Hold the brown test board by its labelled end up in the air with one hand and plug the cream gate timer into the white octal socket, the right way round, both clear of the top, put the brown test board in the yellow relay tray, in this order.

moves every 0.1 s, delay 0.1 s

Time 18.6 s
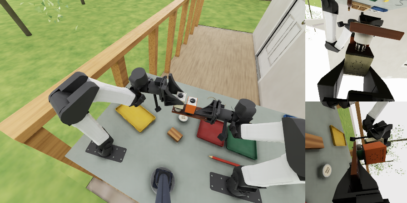C550 R550616334410505544495400500010 L537594335592484464535492593050

R500493497 L500504502500497499500
R499492494504497501500 L500505503
R499490493505496501500 L500505504500497499500
R500489496506497501500 L501506501500499500500
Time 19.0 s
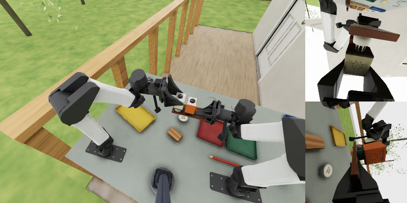C550 R550616334410505544495400501010 L537595336593484466533492594050

R502490500505500500500 L501508498498501502500
R502490503505501500500 L500509497497502503500
R502489504506502500500 L499512495496502504500
R501481502510500501500 L497528494492504510500
R500472500515497502500 L496547492486505516500
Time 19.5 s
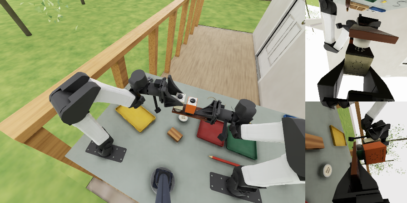C550 R550616334411505545495400501010 L537596335593484466533492594050

R500464500518497503500 L493562488481506522500
R501458502521499504500 L491573485476507527500
R501458501 L490575485475506528500
R500463500518500502500 L492566486478506525500
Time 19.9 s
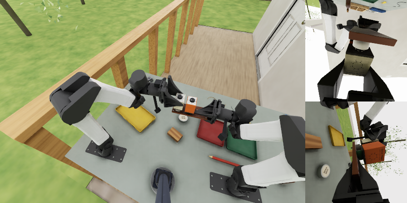C550 R550615334410502544496400498010 L537597335592484465535493594050

R501478501512500499500 L497530493489502512500
R502490503506501497500 L502492501501498498500
R501492503505500496500 L503484502503497495500
R501491504 L502485502503498495500
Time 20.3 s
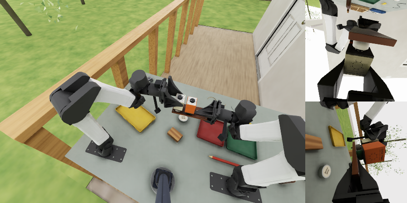C550 R550616334410503544497400499010 L537597335592485465534492594050

hold
L502486501
L502486501502498496526
R500490503 L502489502
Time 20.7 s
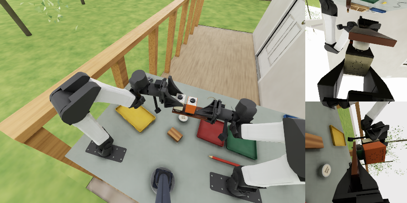C550 R551616334410504544495400499010 L537597335592484465534492594050

R500489503506500500500 L502491501501499498500
R501488503 L502495500502500501500
L502499499503501505500
L502500500504500509500
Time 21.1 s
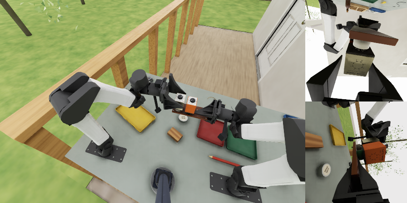C550 R551616335411504544494400498010 L537596335593485466533491594075

L502499502505499511500
L502497502505498512500
L502497501506499513500
L501500502506499515500
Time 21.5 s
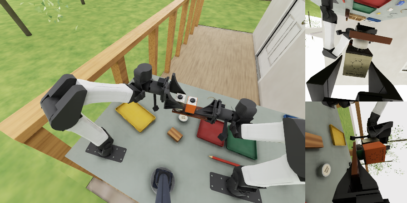C550 R551616334410504544494400498010 L538598336594499466533493594075

L501502502506499517500
L501502502506499519500
L501501501507499521500
L502503502508499524500
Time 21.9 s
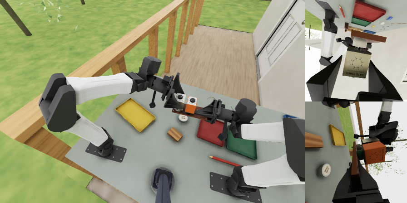C550 R551616334411504544494400498010 L538599336592521468534494594075

L501507503509498528500
L500509502510498532500
L498509501510499534500
L497507501510500530500
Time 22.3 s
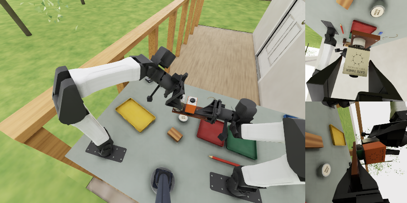C550 R551616334411504544494400498010 L539601337581552473534496594075

L497506501508500524500
L497504500505500516500
hold
hold
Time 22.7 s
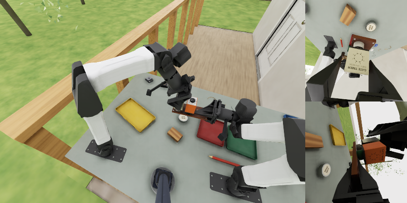C550 R551616335411504544494400498010 L538603337565573479534497594075

hold
L502501501
hold
L501500501501501500500
L500499501501501498500
